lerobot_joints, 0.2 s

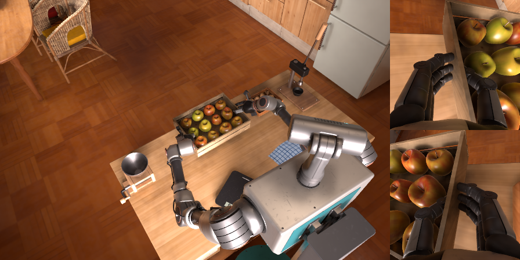R joints 30 15 -3 57 -131 49 -121, 771 -265 88, 67 36 -65, 28 -93 -22, 4, tips 0 -10 144, 23 12 147, 0 12 147, -23 12 147. L joints 32 10 -24 67 -155 44 -80, 755 91 87, 70 -29 -65, -19 -96 22, 4, tips 0 12 144, 23 -10 147, 0 -10 146, -23 -10 146. Torso joints 887. Base. Camera -172 465 1452, 55 -26 -80, -49 -87 -6
{"right_j1.pos": 30.3, "right_j2.pos": 15.3, "right_j3.pos": -2.7, "right_j4.pos": 57.0, "right_j5.pos": -131.1, "right_j6.pos": 49.2, "right_j7.pos": -120.8, "right_grip.pos": 3, "right_thumb_x.pos": 0.0, "right_thumb_y.pos": -10.0, "right_thumb_z.pos": 144.3, "right_index_x.pos": 23.0, "right_index_y.pos": 11.6, "right_index_z.pos": 146.9, "right_middle_x.pos": 0.0, "right_middle_y.pos": 11.7, "right_middle_z.pos": 146.9, "right_ring_x.pos": -23.0, "right_ring_y.pos": 11.7, "right_ring_z.pos": 147.1, "left_j1.pos": 31.9, "left_j2.pos": 9.7, "left_j3.pos": -24.2, "left_j4.pos": 66.7, "left_j5.pos": -154.6, "left_j6.pos": 44.1, "left_j7.pos": -79.9, "left_grip.pos": 3, "left_thumb_x.pos": 0.0, "left_thumb_y.pos": 12.0, "left_thumb_z.pos": 143.8, "left_index_x.pos": 23.0, "left_index_y.pos": -9.7, "left_index_z.pos": 146.5, "left_middle_x.pos": 0.0, "left_middle_y.pos": -9.6, "left_middle_z.pos": 146.4, "left_ring_x.pos": -23.0, "left_ring_y.pos": -9.5, "left_ring_z.pos": 146.4, "t1.pos": 887.4, "forward.pos": 0.0, "left.pos": 0.0, "turn_left.pos": 0.0}

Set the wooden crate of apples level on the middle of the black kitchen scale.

{"right_j1.pos": 29.2, "right_j2.pos": 15.6, "right_j3.pos": -2.8, "right_j4.pos": 59.9, "right_j5.pos": -130.7, "right_j6.pos": 50.1, "right_j7.pos": -119.7, "right_grip.pos": 0, "right_thumb_x.pos": 0.0, "right_thumb_y.pos": 14.1, "right_thumb_z.pos": 129.9, "right_index_x.pos": 23.0, "right_index_y.pos": -5.6, "right_index_z.pos": 139.8, "right_middle_x.pos": 0.0, "right_middle_y.pos": -5.6, "right_middle_z.pos": 139.8, "right_ring_x.pos": -23.0, "right_ring_y.pos": -4.8, "right_ring_z.pos": 140.0, "left_j1.pos": 31.1, "left_j2.pos": 10.1, "left_j3.pos": -24.3, "left_j4.pos": 69.3, "left_j5.pos": -154.0, "left_j6.pos": 44.8, "left_j7.pos": -79.6, "left_grip.pos": 0, "left_thumb_x.pos": 0.0, "left_thumb_y.pos": -10.0, "left_thumb_z.pos": 131.0, "left_index_x.pos": 23.0, "left_index_y.pos": 6.3, "left_index_z.pos": 139.5, "left_middle_x.pos": 0.0, "left_middle_y.pos": 5.4, "left_middle_z.pos": 139.5, "left_ring_x.pos": -23.0, "left_ring_y.pos": 5.4, "left_ring_z.pos": 139.4, "t1.pos": 888.2, "forward.pos": 0.0, "left.pos": 0.2, "turn_left.pos": 0.0}
